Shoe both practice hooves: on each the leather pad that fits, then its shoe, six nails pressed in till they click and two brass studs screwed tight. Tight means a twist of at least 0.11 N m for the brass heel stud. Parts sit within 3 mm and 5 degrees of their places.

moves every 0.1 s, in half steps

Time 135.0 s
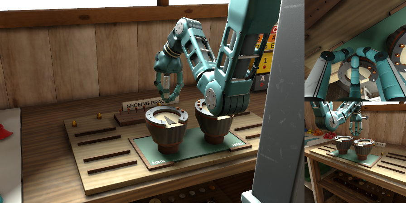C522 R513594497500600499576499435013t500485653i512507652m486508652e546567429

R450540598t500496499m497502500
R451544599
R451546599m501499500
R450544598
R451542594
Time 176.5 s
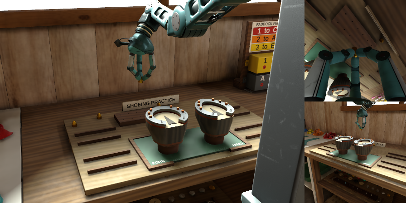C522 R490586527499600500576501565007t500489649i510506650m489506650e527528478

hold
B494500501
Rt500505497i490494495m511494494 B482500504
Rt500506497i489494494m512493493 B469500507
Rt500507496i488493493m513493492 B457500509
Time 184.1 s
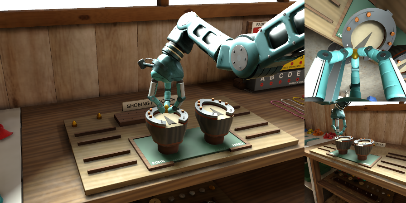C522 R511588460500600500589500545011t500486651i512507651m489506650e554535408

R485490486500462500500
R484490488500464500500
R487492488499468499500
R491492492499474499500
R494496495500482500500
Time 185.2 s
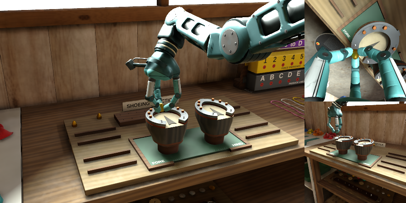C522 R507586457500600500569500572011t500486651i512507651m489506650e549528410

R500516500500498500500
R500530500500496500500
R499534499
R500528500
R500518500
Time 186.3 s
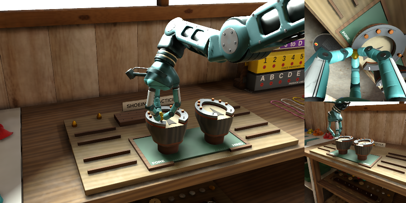C522 R507593457500600501568500574011t500486651i512507651m489506650e549528411

R501506501
R500508500
R501510499
hold
hold
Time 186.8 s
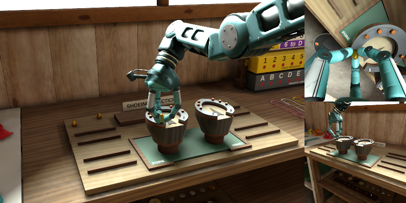C522 R508594457500600499568501574011t500486651i512507651m489506650e549526412

hold
hold
R497502500500514500500
R497502500500530500500
R499502501501556499500
R499502501501578499500
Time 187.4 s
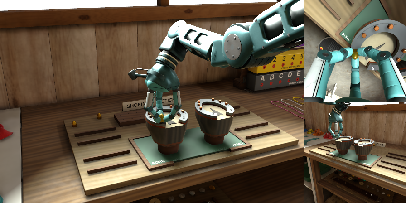C522 R508594456500600499577501564011t500486651i512507651m489506650e551533408

R497502500500596500500
R497502500501604501500
R497502500501606501500
R497502500500604500500
R497502500500598500500
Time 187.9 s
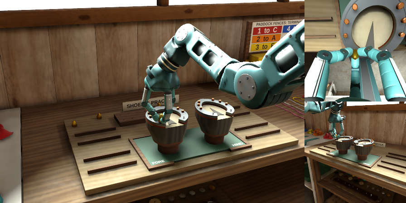C522 R507594456500600499597500475011t500486651i512507651m489506650e555548395

R497502500501584499500
R499498501503552500500
R499494501500522500500
R499494501500504500500
hold
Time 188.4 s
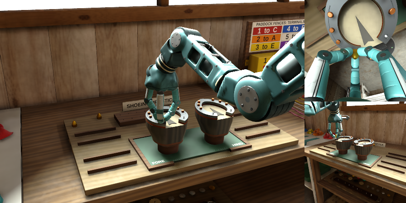C522 R507594456500600499579500439011t500486651i512507651m489506650e555551391

R499494501
hold
Rt500515493i481489488m518489489
R500496500t500505498i493496497m506496497
R500500500t500499500i501500500m499500500
R500502500500498500500
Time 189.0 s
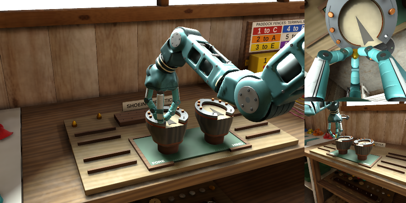C522 R507594456500600500579500439014t500485652i513508652m488507651e555551390

R500502500500496500500t500498499i501501499m499501499
R500502500500494500500t500498499i501501499m499501499
R500500500500492500500t500494500i505503500m495503500
R501498501500488500500t500493501i508504501m493504501
R500496503500480500500i506504501
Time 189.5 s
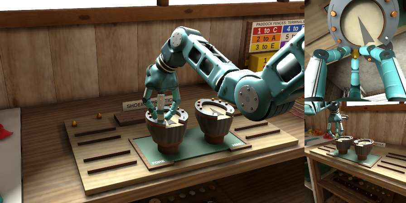C522 R507594456499600500583501444025t500478651i518511652m483510651e555551391

R500498503500458500500t500497501m496503501
R499500501500434500500t500498501
R499500501500416500500
R499500501500408500500
R500500500500410500500
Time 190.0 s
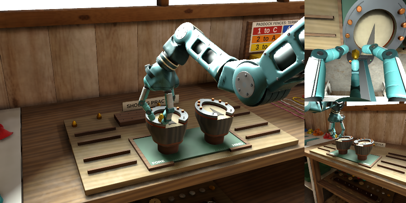C522 R507594457500600500600500499033t500475652i522513652m479512652e555545398

R500500500500418500500
R503498497499432501500
R504498493499450501500
R514500483500482500500
R522500477500506500500
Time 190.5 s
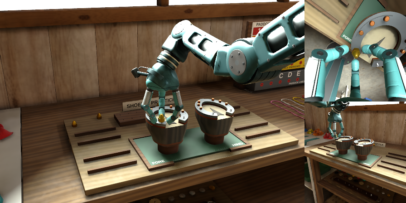C522 R508594455499600500588501548033t500475652i522513652m479512652e553539404

R531500490499498499500
R530498509499482499500
R512500519500496500500
R493502516500528500500
R488502510501570499500
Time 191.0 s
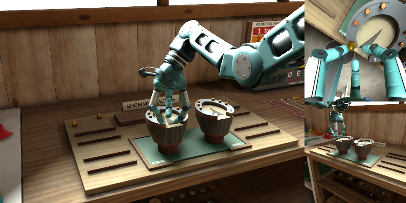C522 R513594456500600499590501544034t500475653i522513652m479512652e555540404

R490500507501604499500
R500500506501622499500
R512500505501622501500t500504499
R520500505501602501500t500506498
R521500506503572500500
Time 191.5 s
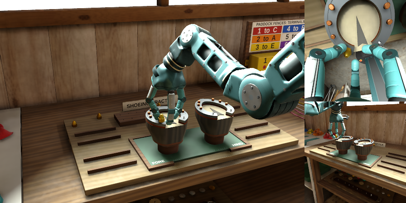C522 R512594456499600499589500455037t500470654i522513652m479512652e558552392

R499500513501514499500t500508497
R472498518501456499500t500506498
R462498506500412500500t500500501
R470502483500390500500t500497501
R493502469499384501500
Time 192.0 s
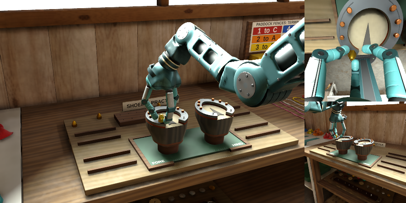C522 R508594457501600500600499492033t500476652i522513652m479512652e555546398

R517498470500390503500
R532496489500414503500
R531498507499446501500
R513500518499490499500
R493502516499530499500
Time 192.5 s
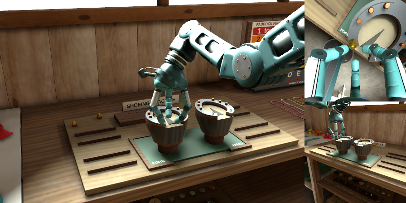C522 R513594455499600500586501551034t500475652i522513652m479512652e555540404

R488502510501572499500
R490500507501602499500
R502500504501620499500
R513500504501622501500t500504499
R521500504501604501500t500505499
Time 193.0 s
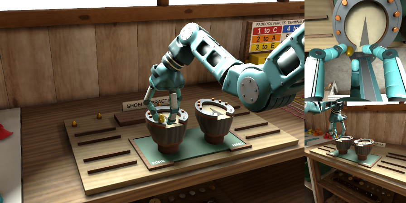C522 R511594456500600499596500470037t500470654i522513652m479512652e557550394

R521500504501574501500t500507498
R499500513501514499500t500508498
R474500519501456499500
R462498506501412499500t500501500
R470502483500390500500t500498501
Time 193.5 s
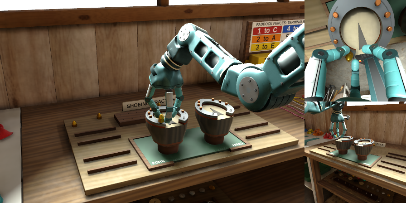C522 R510594459501600500596499471032t500478652i522513652m479512652e556547396

R493500469500384503500t500497501
R517498470500390503500
R532498486499414501500
R531498507499444501500
R515500519500488500500
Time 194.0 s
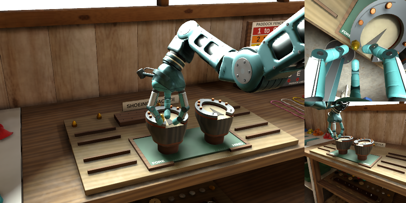C522 R513594454499600500586501551034t500475653i522513652m479512652e555541404

R495502517500530500500
R488502510499572499500
R490500507501604499500
R502500504501622499500
R513502504503624500500t500504498
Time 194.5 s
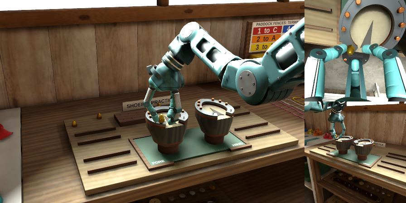C522 R511594456500600499600500491036t500471654i522513652m479512652e557548397

R520500505501604501500t500505498
R524500503501578501500t500507498
R517500499500544500500t500508498
hold
R500500497501504499500t500499500
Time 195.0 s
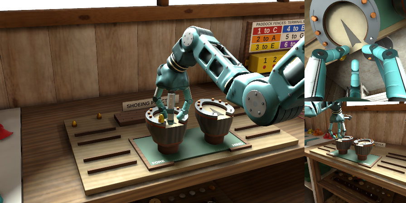C522 R515594457499600499579500438032t500477652i522513652m479512652e559553390

hold
R499500501
hold
hold
hold
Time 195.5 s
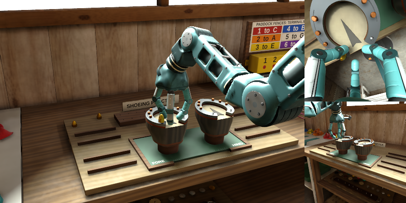C522 R515594457500600500578500438034t500475652i522513652m479512652e558553389

R501498501
hold
hold
hold
R482500513500470500500
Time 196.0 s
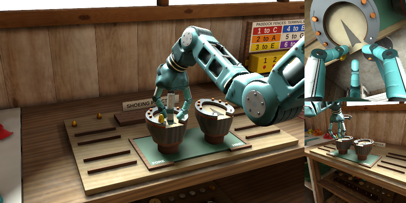C522 R515594457500600500579500439034t500475652i522513652m479512652e558553390

R464500521500436500500
R461500507500406500500
R471500481500390500500
R495500468499384501500
R517498470499390501500
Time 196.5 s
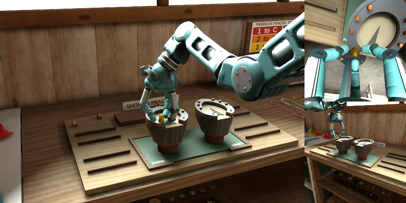C522 R509594455500600500598500522034t500475652i522513652m479512652e555545399

R531498488499414501500
R531498507499444501500
R516500518499488501500
R495500517500530500500
R488502510500574497500
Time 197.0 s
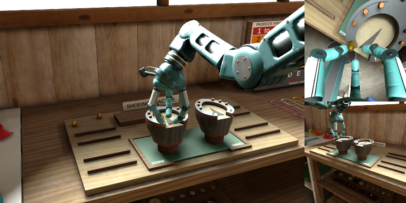C522 R512594456500600499592501539035t500473653i522513652m479512652e555540404

R489500509501604499500t500501500
R502502507501622499500
R513502504503622500500t500504499
R521502504501604501500t500505499
R521502504501572501500t500507498
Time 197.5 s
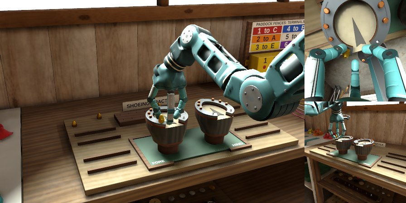C522 R513594457499600499586500449036t500472653i522513652m479512652e558552392

R499500513500514500500t500507498
R472498518501456499500t500504499
R462498506501412499500t500499500
R468502484500390500500t500498501
R493500469500384503500t500498501
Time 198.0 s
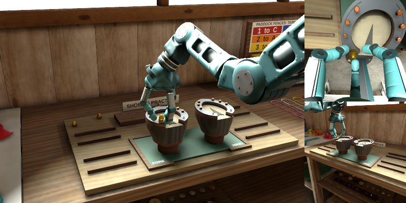C522 R508594457500600499600500503033t500476652i522513652m479512652e555546398

R517498470500390503500
R534498488499414501500
R531498507500446500500
R513500518500490500500
R493502516500530500500
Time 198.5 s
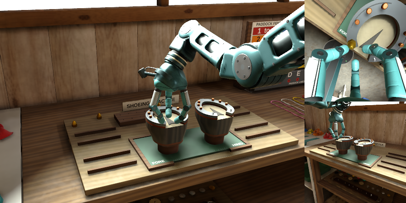C522 R513594456500600499588501548034t500475653i522513652m479512652e555540404

R488502510499572499500
R492500509501604499500
R503500506501622499500
R513502504503622500500t500504498
R520502505501604501500t500505498
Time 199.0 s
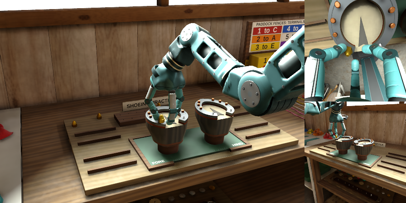C522 R512594456500600500592500462037t500470654i522513652m479512652e557550394

R520500505501574501500t500507497
R499498513500514500500t500508498
R474498519501456499500
R462500506501412499500t500499500
R470502483500392500500t500497501
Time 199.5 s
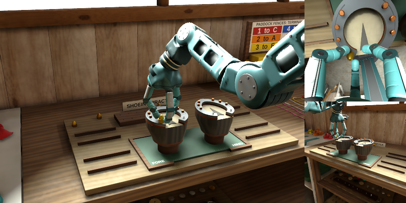C522 R509594458501600500598499481032t500477652i522513652m479512652e556547396

R493500469500384503500
R517498470500388503500
R532498486499414501500
R531498507499446501500
R515500519500490500500
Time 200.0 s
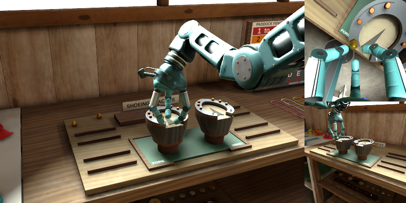C522 R513594455499600500585501552034t500475652i522513652m479512652e555540404

R495500517500528500500
R488502510500572497500
R489500509501604499500
R503502506501622499500
R513502504501622501500t500504499
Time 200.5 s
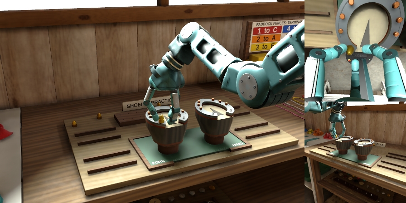C522 R511594456500600499598500481037t500470654i522513652m479512652e557547397

R521502504501604501500
R521502504501574501500t500507498
R499500513501514499500t500507498
R472498518501456499500
R461498504501412499500t500499500
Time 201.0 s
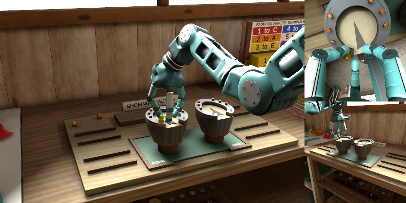C522 R511594459500600500593500463032t500477652i522513652m479512652e557550394

R467502486500398500500
R480500484500428503500
hold
hold
hold
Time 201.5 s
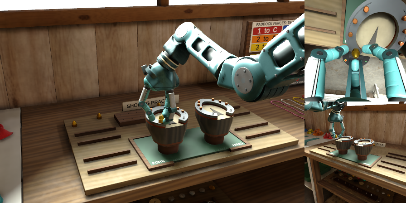C522 R507594456499600500600501503033t500475652i522513652m479512652e555545399

R512500487500456500500
R525502477500416500500
R532502489500416500500
R531500510499446499500
R515498519499488499500
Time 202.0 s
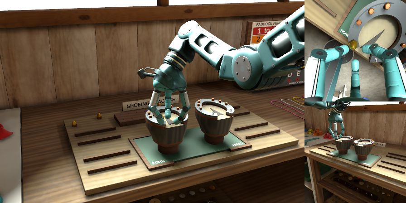C522 R513594455500600500585500552033t500475652i522513652m479512652e555540404

R495498514500528500500
R488500508500572500500
R489500509501604499500
R500502508501622499500
R512504505501622499500
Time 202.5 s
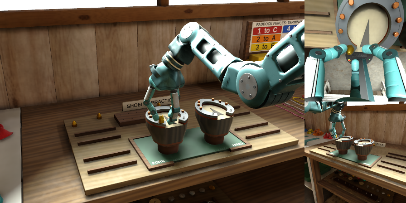C522 R511594456500600499598500481036t500471653i522513652m479512652e557547397

R521504504501604501500t500505499
R520502502501574501500t500506499
R498500511501514501500t500506499
R472498518501456499500
R462498506501412499500t500499500
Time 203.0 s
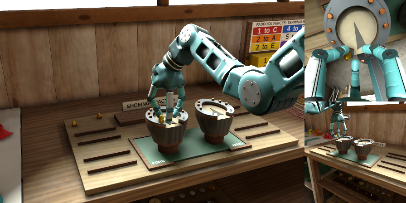C522 R511594459500600500593500463032t500477652i522513652m479512652e557550394

R468502484500392500500
R493502469499384501500
R519498468499390501500t500499500
R534496488500414503500
R533498509499446501500
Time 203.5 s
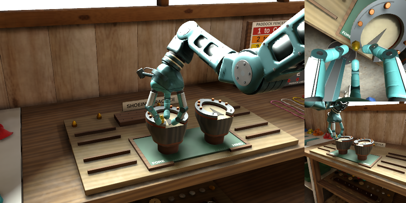C522 R512594454499600500588501548034t500475652i522513652m479512652e555542402

R515500519500488500500
R493502516499528499500
R486502509499572499500
R489500509501604499500
R502502507501622499500
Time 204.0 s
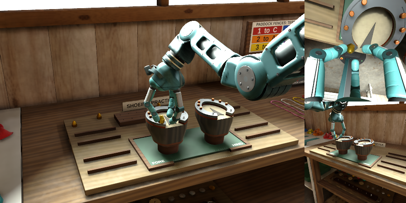C522 R511594456500600499599500513036t500472653i522513652m479512652e556544400

R513504504503624500500t500504499
R521504504503604500500
R521502504503572500500t500506499
R499502513500514500500t500507498
R472500521500460500500t500504499i498499500m501499500
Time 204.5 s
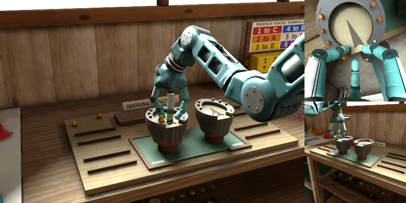C522 R513594458499600500587500450032t500477652i522513652m479512652e558552391

R468498514501434499500t500502499i497498499m502499499
R477500498500430500500t500507498i490494496m509495497
R484500488500432500500t500500501i499499499m501500500
R488498486501434501500t500505499i493496498m506496498
R492498488501434501500t500496501i504502502m497502502
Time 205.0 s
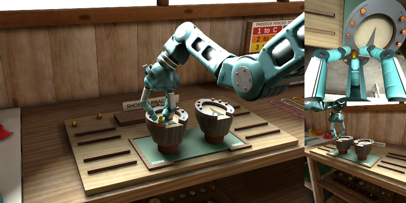C522 R507594457500600500600500508020t500481651i515509650m484509650e555544399

R498500496499432501500t500497501
R499502501499432501500i505503502
R500502503500432500500t500501501i500500501m501499501
R499502501500430500500t500503499i497498499m504498499
R500500500500432500500t500510496i488493495m513493494
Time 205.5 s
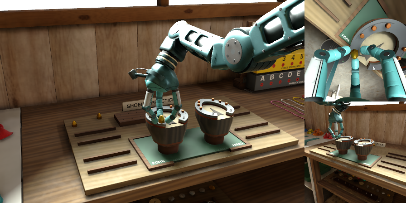C522 R507595457500600500577501564023t500480652i517510651m483510652e551533408

R500498500500456500500t500504500i497498500m503498500
R499498499500482500500t500504501i496497502m498501501
Rt500503499i497498499m506496497
Rt500513492i483490488m520488487
Rt500520487i475486480m529483479
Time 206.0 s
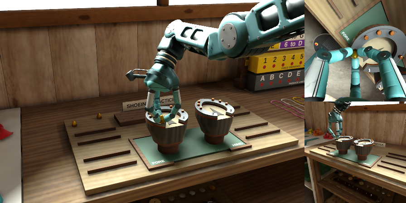C522 R507594457500600500567500574012t500485650i511506650m487508651e548526412

R500500500500504500500t500515491i482490487m522487485
R501502499500522500500t500510495i489494493m517490489
R501504499500544500500t500509495
R501504499500572500500i489494494
R501504499500594500500t500507496i493497496m513492492
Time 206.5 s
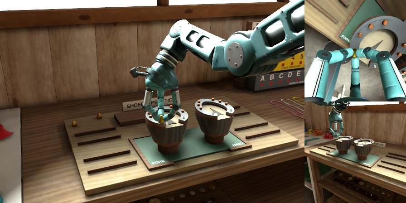C522 R507594457500600500589500545008t500486649i509505649m488507650e551534407

R501504499500604500500t500503499i498500500m508495496
R499506499500606500500t499500500i502502501m504497498
R497506497499608501500t499500500i504503502m502498499
R496506499501606501500t500504499i501501501m504497499
R496506502501600501500t500505498i497499499
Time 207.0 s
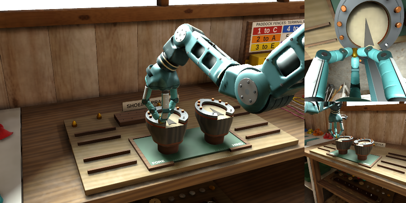C522 R507594456500600500590500457011t500485650i512507650m489506650e555549394

R497504503501588501500t500505498i495497498m505497498
R497502503501556501500t500505498i494497497m507495496
R499500501t500503499i496498498m506496497
Rt500501500i499499500m502499500
Rt500499500i501500500m499501501
